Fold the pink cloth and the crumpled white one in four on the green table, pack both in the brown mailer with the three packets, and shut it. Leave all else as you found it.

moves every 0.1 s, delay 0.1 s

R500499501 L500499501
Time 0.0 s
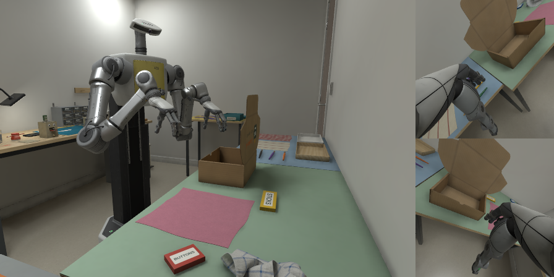C511 R458542499500600500580500440104t509490633i525612635m507613635r489613631e375552508 L505550578500600500420500560103t509510633i525388635m506387635r489387631e458566639

R500496501 L500497501
R499490501e500491500 L499490501e500491500
R499482501e499482500 L499482501e500482501
R499475502e501477499 L499476502e501477499
R500473502e504477498 L500474502e503478496
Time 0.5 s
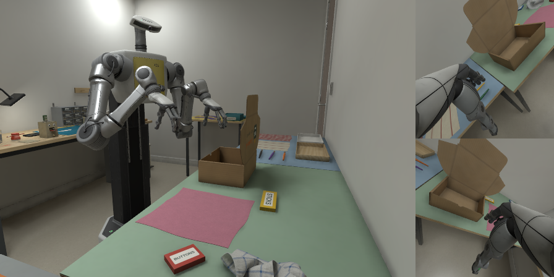C511 R458538499500600500580500440104t509490633i525612635m507613635r489613631e375548507 L505545578500600500420500560103t509510633i525388635m506387635r489387631e458562639

R500475501e503478499 L500475501e502478496
R500479501e501479500 L500478500e501479499
R500482501e498481501 L500482501e499480503
R500488502e496484502 L499489502e497484506
Re497493502 L499496502
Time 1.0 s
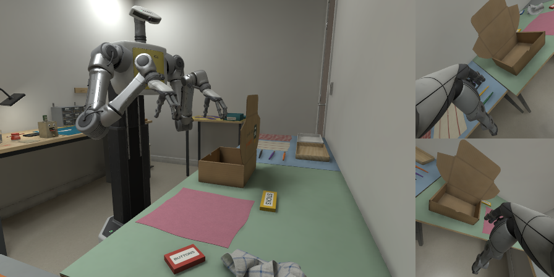C511 R458525499500600500580500440104t509490633i525612635m507613635r489613631e376536507 L505532578500600500420500560103t509510633i525388635m506387635r489387631e458551638

R499499501
hold
hold
hold
B500499500
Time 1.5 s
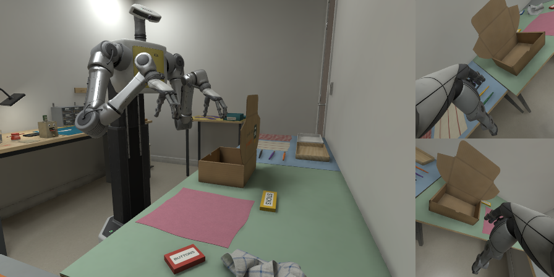C511 R458524499500600500580500440104t509490633i525612635m507613635r489613631e375534508 L505532578500600500420500560103t509510633i525388635m506387635r489387631e458549639

B502494502
B505487504
B507479506
B509472508
B511465510
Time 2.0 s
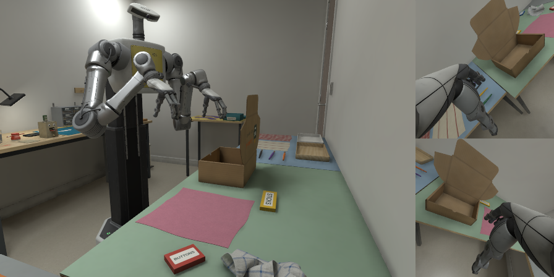C511 R458524494500600500581500442104t509490633i525612635m507613635r489613631e375534502 L504532574500600500419500559103t509510633i525388635m506387635r489387631e456549635

B513459512
B516453514
B518448516
B519444517
B520441517
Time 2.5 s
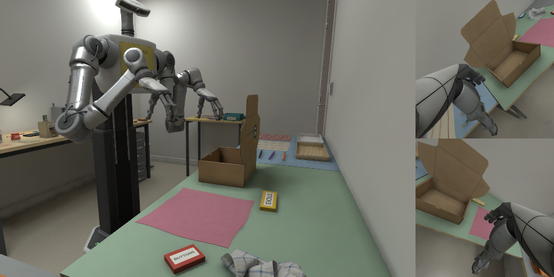C511 R456524472500600500584500446104t509490633i525612635m507613635r489613631e373534478 L498532554500600500416500554103t509510633i525388635m506387635r489387631e448549614

B521438518
B522435519
B522434520
B522433520
B522433520
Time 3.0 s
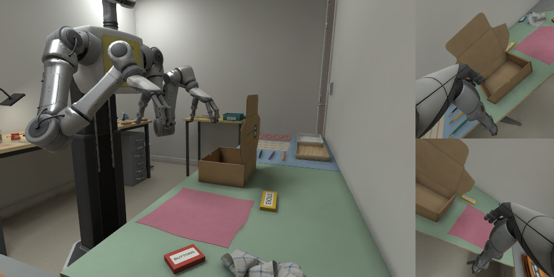C511 R456524441500600500588500452104t509490633i525612635m507613635r489613631e373534442 L492532526500600500412500548103t509510633i525388635m506387635r489387631e437549583

B522435519
B522437518
B521439518
B519443517
B517447516
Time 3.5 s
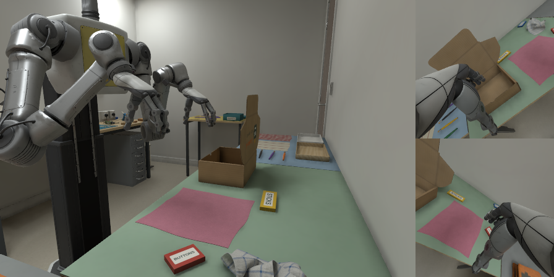C511 R459524411500600500591500459104t509490633i525612635m507613635r489613631e375534405 L488532498500600500409500542103t509510633i525388635m506387635r489387631e429549551

B516452514
B514458513
B512464511
B510470509
B508477506
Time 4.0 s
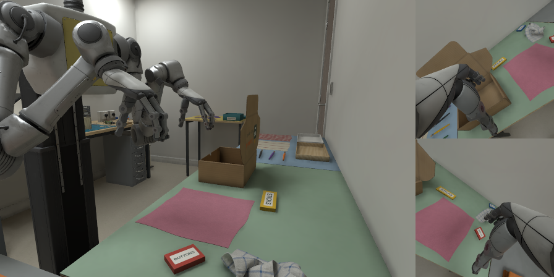C511 R461524390500600500593500463104t509490633i525612635m507613635r489613631e379534379 L486532479500600500407500537103t509510633i525388635m506387635r489387631e425549528

B505485504
B502492502
hold
hold
hold
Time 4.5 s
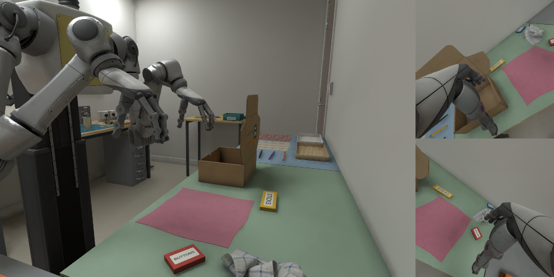C511 R462524386500600500593500464104t509490633i525612635m507613635r489613631e380534371 L486532475500600500407500536103t509510633i525388635m506387635r489387631e424549521

hold
hold
hold
hold
hold
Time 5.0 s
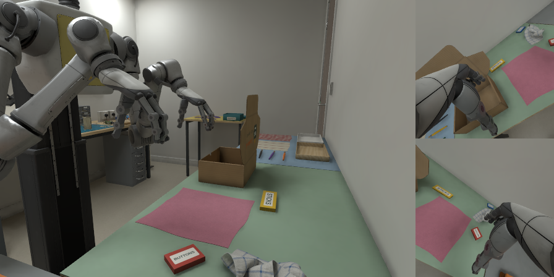C511 R462524386500600500593500464104t509490633i525612635m507613635r489613631e380534371 L486532474500600500407500536103t509510633i525388635m506387635r489387631e424549521

Lm500501500
Li497500500m499516499r500509501
Li494500500m498543486r499540495
Li493500500m499559462r500566467
Li494500500m501546449r500556446
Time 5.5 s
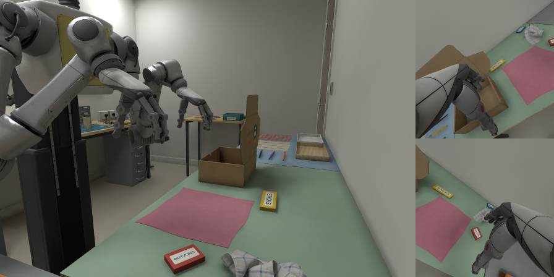C511 R462524386500600500593500464104t509490633i525612635m507613635r489613631e380534371 L486532475500600500407500536090t509510633i521388635m505419628r488414630e424549521

Lm502522461r502528451
Lm501505481
Lm501501494r501502491
Lm500500498r500500495
Lr500499496
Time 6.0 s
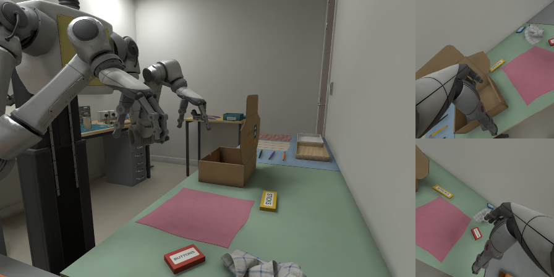C511 R462524386500600500593500464104t509490633i525612635m507613635r489613631e380534371 L486532475500600500407500536073t509510633i516388634m507453581r489457575e424549521

Ri498500500m499491500r500498500
Ri496500500m498468493r499474500
Ri493500500m499444471r499442481
Ri493500499m501448453r500437454
Rm502469454r501461446
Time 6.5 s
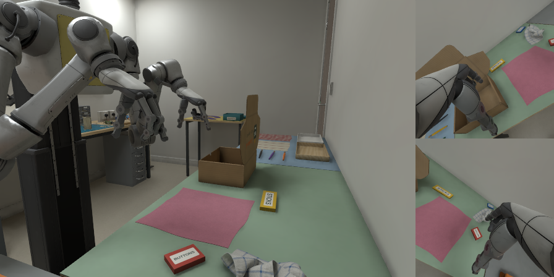C511 R462524386500600500593500464083t509490633i519611635m505566618r487569623e380534371 L486532475500600500407500536073t509510633i516388634m507453580r489456571e424549521

Rr502486463
hold
Rm500499497r501499493
Rr500501495
hold
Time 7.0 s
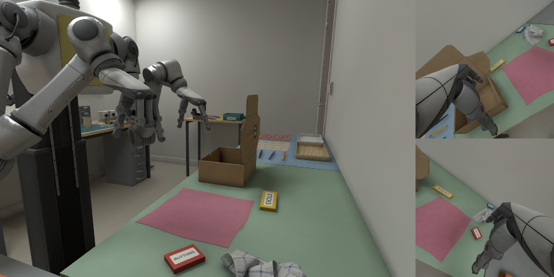C511 R462524386500600500593500464071t509490633i516608636m507547581r490543573e380534371 L486532475500600500407500536073t509510633i516388634m507453580r489456571e424549521

R503501503500497500500t501505501i500501500 L498501498500503500500t501495501i500507502
R514506506500491500500t501508501i500497500 L496504490500510500500t501492501i500511502
R523510509500486500500t502510501i500493500 L494507483500516500500t502490501i500513501e504501509
R526511510500483500500t502510500i500490500 L493508480500518500500t502490500i500511500e513500520
R526511510500483499500t502510500i500490500 L493508480499518500500t502491500i500509500e522497528
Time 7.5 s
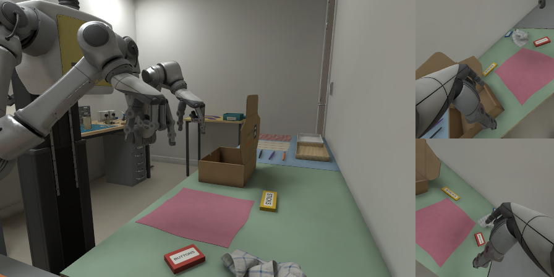C511 R467527388499600500597501476062t510498634i516604636m507547580r489544571e381533371 L484534470500600501413499548060t510502634i516399636m507453580r489456571e424549522

R525511511500483499500t502509500i500490500 L493508481499519500500t502491500i500509500e528495531
R525511511500483499500t502509500i500490500 L492507481499519500500t502490500i500510500e531492530
R526511510500483499500t502510500i500491500 L492507481499519501500t502490500i500509500e530489527
R526511510501483499500t502510500i500490500 L492508480499519501500t502491500i500509500e523491517
R526511511501483499500t502509500i500496500 L493508480498518501500t501491500i500505500e515494507
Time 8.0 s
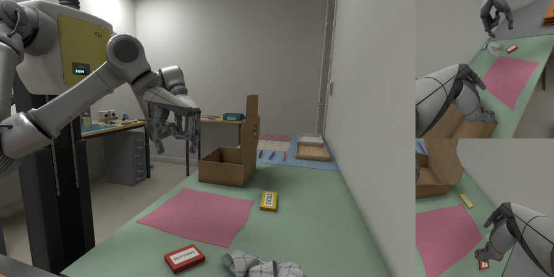C511 R483534393499600500599501511037t513514634i516587636m507547580r489544571e387530369 L480539458500600502438499578035t513486634i516415636m507453580r489456571e439545537

R525511510500483499500t500502500i500495500 L493508480498518500500t499500500i500504499e511496502
R525511510500483499500t500501500 L492507480499519500500t501487498i502517497m500500498r500500498e511495499
R525511510501483499500t500501500 L492507480499519500500t500502500i500501500m500501500r500501500
R526511510501483499500t501503500 L493507481499518500500t500499500m500500501
R526511510500483499500t500504499i500494499 L493507481499518500500t500502501i499493501m500500501r500500501
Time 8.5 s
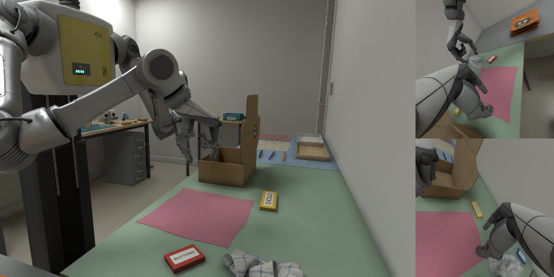C511 R498541398499600500591501542028t514520634i516581636m507547580r489544571e397525368 L477544446500600501468499595021t514478634i517426635m507453579r489457571e446542538

R526511511500483499500t500501500i500499500 L493508480499519501500t500499500i499497500
R525512511500483499500 L493508480499519500500
R525513511500483499500i500502500 L493510480499518500500
R525517510500483499500 L492514480499518500500
R525524510500483499500 L492521480499518500500
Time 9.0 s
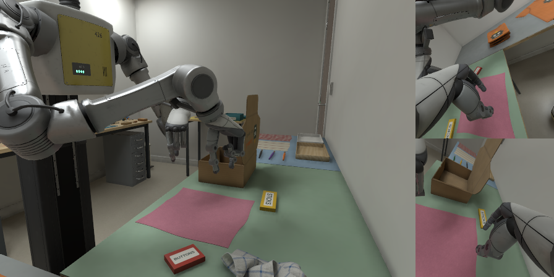C511 R512549404499600500572501569026t514521634i517579636m507547580r489544571e411518370 L473550435500600500503500600025t514478634i516420635m507453580r489457571e453539535

R521533508500486499500 L494530484499515500500
R512544505500492499500 L497541491499509500500e493504498
R503542503 L498542497500504500500e488507501
R498523502 L498524500
L498506501499500500500
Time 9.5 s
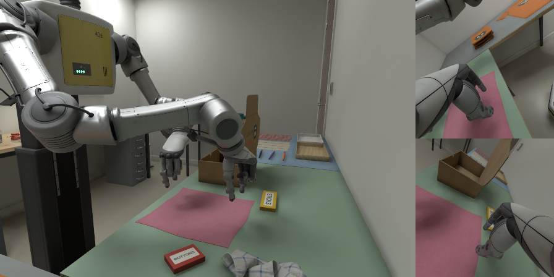C511 R520569406500600500559500581026t514521634i517580635m507547580r489544571e421516377 L471569429500600501522499598025t514478634i516420635m507453580r489457571e453539532

R499499501500500500500
hold
L500499500
hold
hold
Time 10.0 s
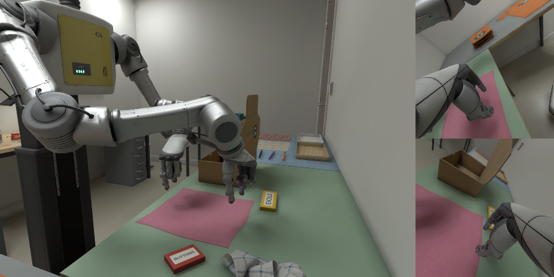C511 R520569407500600500559500581026t514521634i517580635m507547580r489544571e421517378 L471569429500600500522500598025t514478634i516420635m507453580r489457571e452539533

R498498501 L499498501
L499498501
L499498500
hold
hold
R499510499 L500511499
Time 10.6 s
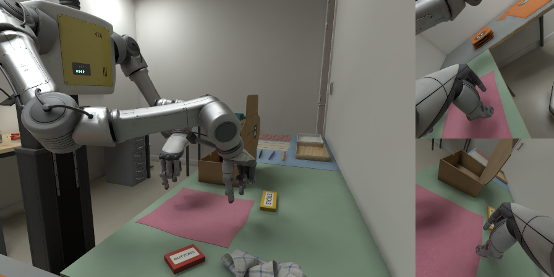C511 R520569407500600500559500580026t514521634i517580635m507547580r489544571e420517378 L471569428500600500522500598025t514478634i516420635m507453580r489457571e452539532

R500522497 L501523496
R500525496 L502526495
R500522496 L502523497
R499517498 L500517499
R499510501 L499510500
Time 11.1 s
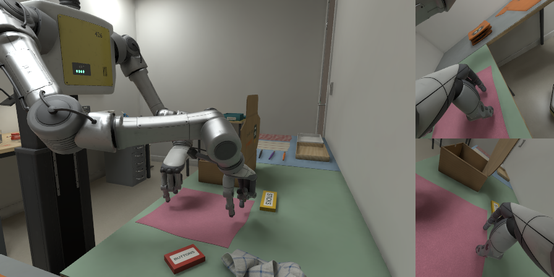C511 R520579405499600500559500581026t514521634i517580635m507547580r489544571e421518381 L472579427499600500522500598025t514478634i516420635m507453580r489457571e450540531

R499504501 L499504501
hold
hold
hold
R499501500 L499501500
R499502501t500501500 L499503500
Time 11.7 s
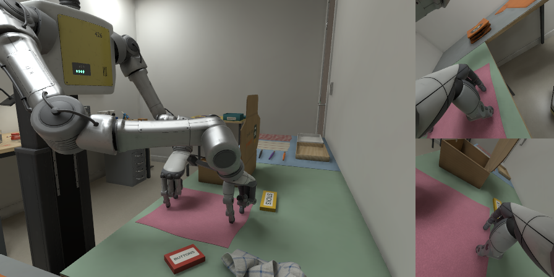C511 R520582405500600500559500581026t514521634i517580636m507547580r489544571e422519382 L472582426500600500522500598025t514478634i516420635m507453580r489457571e450541532

Ri499500500
hold
R499502500
hold
Rt501503500i500498500 Lt500498500i500502500
R499501500t501505500i500495500 L500502501t501495500i500505500
L500501501
Rt501505500i500495500 Lt501496500i500505500
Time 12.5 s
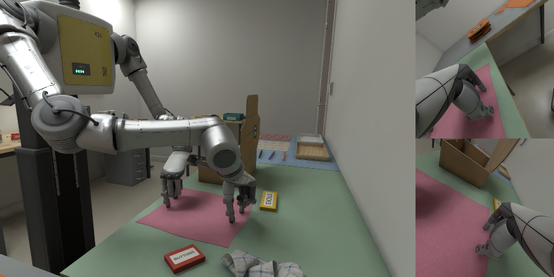C511 R520582405500600500559500581023t514523634i516579636m507547580r489544571e422519382 L472582426500600499522501598022t514476634i516421636m507453580r489457571e450541531

Rt501505500i500494500 Lt500496500i500506500
R498501500t501505500i500494500 Li500506500
Rt501505500i500493500 Lt500497500i500507499
Rt501505500i500492499 Lt501496500i501508499
Rt501505500i501491499
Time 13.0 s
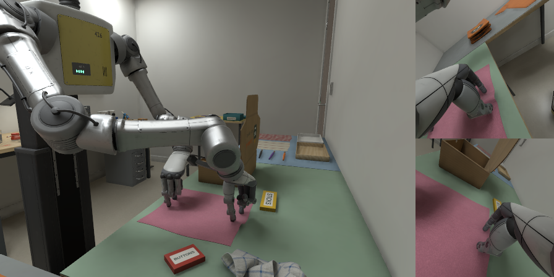C511 R520582405500600500559500581017t515529634i516576636m507547580r489544571e422519382 L472582426500600499522501598016t515472634i516425636m507453580r489457571e450541531

Rt501504500i501491499 Lt501496500
Rt501505500i501493500 L499501501i500504500
Rt501505500i500494500 Lt501496500i500504500
Rt501505500i500494500 Lt501495500i500505500
Rt501506500i501493500 Lt501495500i501506500
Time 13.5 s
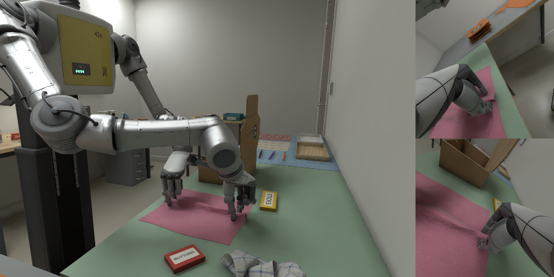C511 R520582405500600500559500581006t516535635i517566636m507547580r489544571e422519382 L472582426500600499522501598009t516467634i516431636m507453580r489457571e450541531

Rt501506500i501492500 Lt501496500i501506500
Rt501505500i501491499 Lt501496500i501507500
Rt501506500i501489498 Lt501496500i501508499
Rt501506499i502489497 Lt501496500i501509499
R498501500t501506500 Lt501496500i501509499
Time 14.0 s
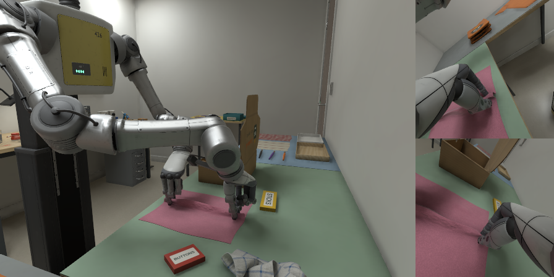C511 R520582405500600500559500580000t517542635i517558636m507547580r489544571e422519382 L472582426500600499522501598001t516462635i517437637m507453580r489457571e450541531

Rt501510497i502489497 Lt501495500i501504499
Rt503527488i505472487m500500497r500500497 Lt501494500
Rt506542476i509458474 Lt501495500i500501499
Rt507547472i510453469m500500496r500500497 Lt501497499i500501499
Rt507546473m500500497r500500497 Lt502481493i504522492m500500499r500500498
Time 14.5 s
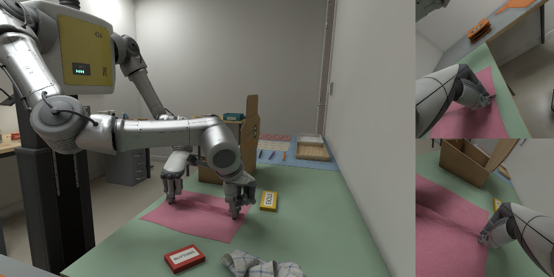C511 R520582404500600500559500581000t517542635i518557636m507547578r489544569e422519382 L472582426500600499522501598000t517458635i518441636m507453580r489457571e450541531

Rt507546473m500500497r500500497 Lt505465483i508537481m500500496r500500497
Rt507545473m500500497r500500497 Lt507454473i511547469r500500497
Rt506545473m500500497r500501497 Lt507454473m500500497r500500497
Rt506545473m500500497r500501497 Lt507455473m500500497r500500497
R499501500t506544473m500500497r500501497 Lt507455474m500500497r500500497
Rt506543474m500500497r500501497 Lt507456474m500500497r500500497
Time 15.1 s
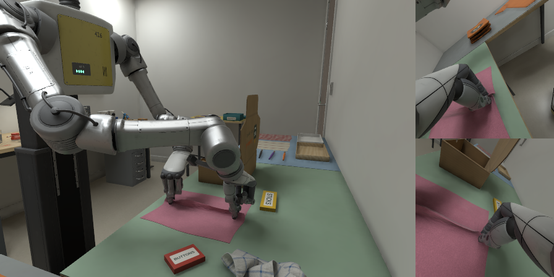C511 R520582405500600500559500581000t518544634i518558636m507547573r489544564e422519382 L472582426500600500522500598000t517457635i517442636m507453576r489456567e450541531

Rt506543474m500501497 Lt507456474m500500497r500499497
Rt506542474r500501499 Lt507456474m500500497r500499497
Rt506542474r500501499 Lt507456474m500500497r500499497
Rt506542474m500501499 Lt507456474m500500497r500499498
R500493502t506542474 L500492503t507456474m500499498r500499498
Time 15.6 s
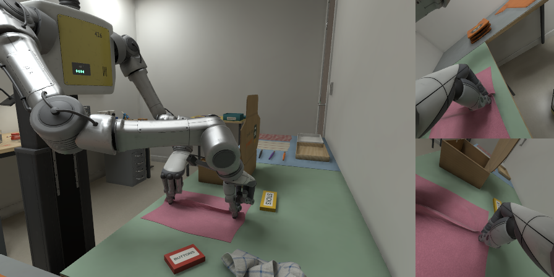C511 R520582405500600500559500581000t518546634i517560637m507548568r489546560e422519382 L472582427500600499522501598000t517457634i518441636m507453571r489455562e450541532

R502477506t506542474 L501476507t507456474m500499498r500498499
R504464510t506541475 L503464510t506456474m500499499
R504460512t505540475 L503460512t506456474m500499499
R504461514t505539475 L504460513t506456474e513493504
R506462514t505539476 L506462515t506456474e513492504
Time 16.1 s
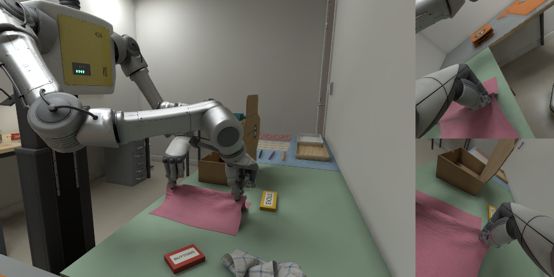C511 R521570408500600500559500581000t518549633i517562637m507549568r489546560e422517379 L473569430500600499522501598000t517456634i518441636m507452568r489453560e454538534

R505466510t505539476 L504467510t506456474
R501473503t505539476 L500474502t506456474
R495489491t505539476 L495490492t506456474
R490509480t505539476 L490510480t506456474
R486522473t505539476 L487523473t506456474
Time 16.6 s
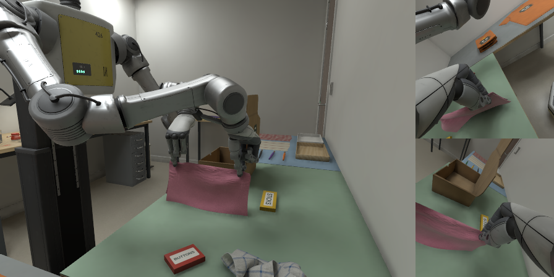C511 R523555411500600500559500580000t518549633i517561637m507549568r489546560e424513377 L475554434500600499521501598000t517456634i518441637m507451568r489453560e459535534

R486526471t505539476 L485527471t506456474
R487526473t505539476 L485527471t506456474e500498483
R486526473t505539476 L486526472t506456474e511491486
R487524472t505539476 L487526473t506456474e508493483
R486523471t505539476 L486524471t506457474e497498477
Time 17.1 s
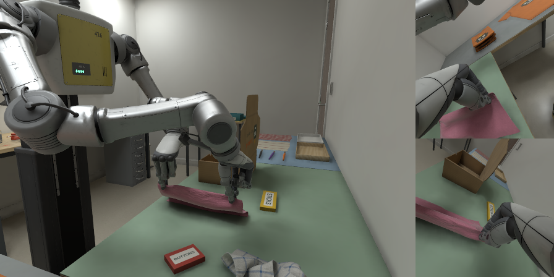C511 R516569395500600500559500580000t518549633i517561637m507549568r489546560e416516372 L468568417500600501522500598000t517456634i518441637m507451568r489453560e458535524

R485520469t505539476 L484521469t506457474
R484518468t505539476 L483519467t506456474
R487512476t505539476 L486514475t506457474
R494504489t505539476 L493506489t506457474
Rt505539476 Lt506457474
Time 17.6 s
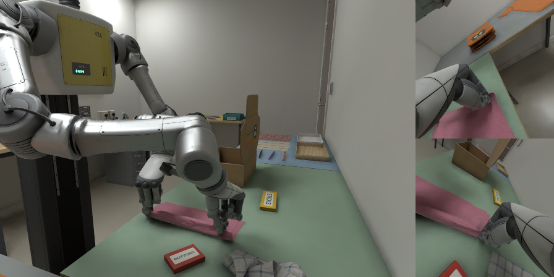C511 R508580379500600501559500580000t518549633i517561637m507549568r489546560e411517368 L460579401499600501522500598000t517456634i518441637m507451568r489453560e454534511

Rt505539476 Lt506457474
R500499502t505539476 Lt506457474
Rt505538476 Lt506457474
Rt505538476 Lt506457474
Rt505539476 L499500501t506457474
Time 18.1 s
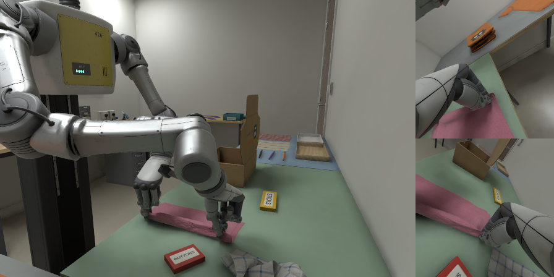C511 R508580378500600500559500581000t518549633i517561637m507549568r489546560e411517368 L460579401500600500522500598000t517456634i518441637m507451568r489453560e454535510

Rt505539476 L499500501t506457474
Rt505539476 Lt506457474
Rt505538476 Lt506457474
Rt505538476 Lt506457474
Rt505538476 Lt506457474
Rt505538476 Lt506457474
Rt505538476i510452471 Lt506457474
Rt504532481i509456475m500500501r500500501 Lt505463479i509542475m500500501r500501501
Rt499506495i503482492m500501504r500498505 Lt500489493i503516492m500501506r500502505
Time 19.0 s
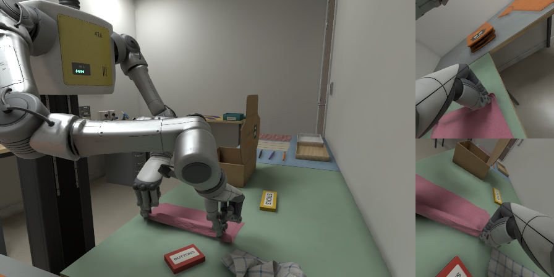C511 R508580378500600500559500581000t518549633i517561637m507549568r489546560e411517368 L460580400500600500522500598000t517456634i518441637m507451568r489453560e453535510

Rt495477501i499513498m500499509r500500507 Lt496518500i499483500m500501508r500503508
Rt495470501i499523499m500498510r500498509 Lt496526500i499474499m500503509r500500507
Rt495467501i499528498r500498507 Lt495529501i498470499m500502505r500501506
Rt497483500i499516500m500499504r500498504 Lt497515500i499484499m500501504r500501504
Rt499496500i499504500m500500502 Lt499504500i499497500m500499503
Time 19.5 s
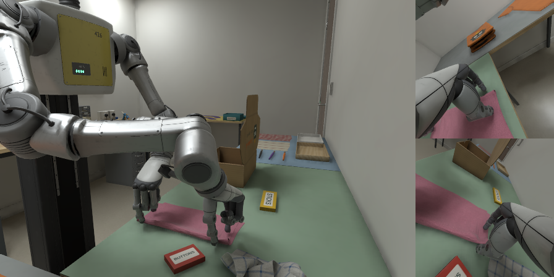C511 R508580378500600500559500580031t513518634i517584635m507547579r489543570e411517368 L460580400500600500522500598031t513482634i516415635m507454578r489456570e453535510

Lt500499500
Ri500498500
R499498501 Lt500499500
R498485501500501500500 L501486502500499500500
R497465502500503500500 L503465502500497501500
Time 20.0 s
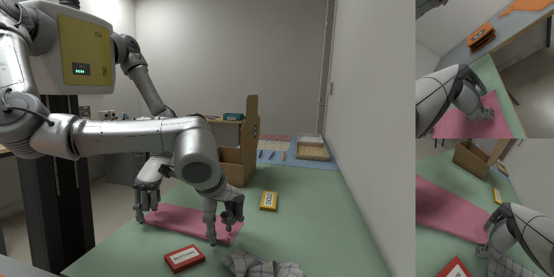C511 R508580378500600500559500580032t513518634i516584635m507547580r489543571e411517368 L460579400500600500521500598032t513483634i516416635m507453580r489457572e453535510

R493462503502507500500 L507462503499493502500i501501500e519489502
R488475504503512501500 L513475504499487503500e516492506
R487488505504516502500 L517488506499484504500e508497507
R486495505505517502500 L518495506499483504500e506498508
R486498505504517502500 L518498506499483504500e503500508
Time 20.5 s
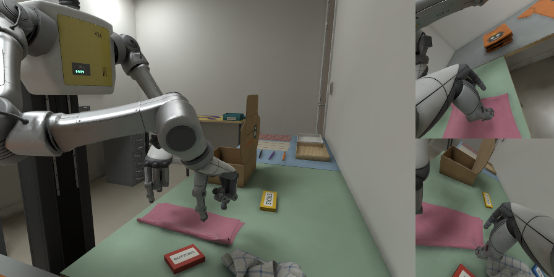C511 R504566380499600505575498566032t513518634i516583635m507547580r489543571e402519363 L466566402495600498501502600031t513482634i517416635m507453580r489457572e459532513

R486500505504517502500 L517499505498483504500e501501507
R486499505504516502500 L517500505498483504500e503499507
R485499506504516502500 L518500506499484504500e501500506
R485500506504516502500 L518499506499484503500e500501504
R486500505504517501500 L517499506498483503500e502500505
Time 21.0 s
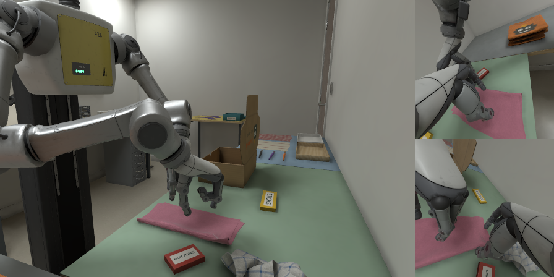C511 R496566382498599514592497539032t513518634i516583635m507547580r489543571e389527365 L476566404488599493469503595031t513482634i517416635m507453580r489457572e460532517

R486499505503517501500 L517499505498483504500e501500504
R486499506503516502500 L517500506499483504500e500500502
R486499506504516502500 L517500506499483504500e503499502
R485500506504516502500 L517499506498483503500e502500501
R485500505504516502500 L517499505498484503500e500500500
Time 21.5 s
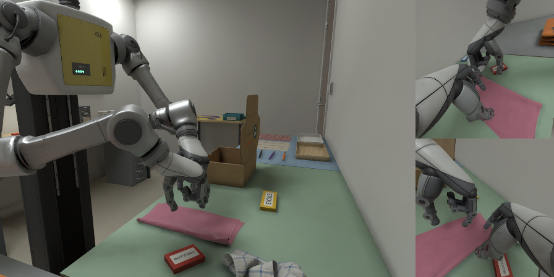C511 R488566385500598521600498508032t513518634i516583635m507547580r489543571e378535372 L486566406484598485440502580031t513482634i517416635m507453580r489457572e461532519

R486499505504516502500 L517499505499484504500e503497500
R489499504502512501500 L512499505499488503500e505496500
L505499503500494501500
R499499501500501501500
hold
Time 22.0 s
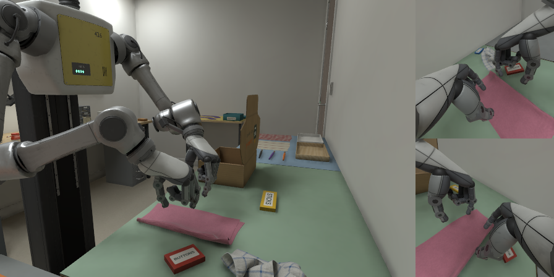C511 R483566387503597526599500488032t513518634i516583635m507547580r489543571e371540379 L492566408483597480424500565031t513482634i517416635m507453580r489457572e462532520

hold
hold
R500499502
R500499503 L499498502
hold
hold
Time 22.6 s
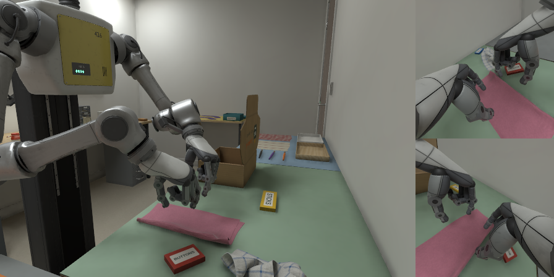C511 R483566387503597526599501488031t513518634i516583635m507547580r489543571e372540379 L492565408483597481424500565031t513482634i517416635m507453580r489457572e462532520

R500502501 L500501502
R502514503 L502513504
R504527506 L504526506
R505531507500499500500 L505531507
R505529506 L505530506499499500500
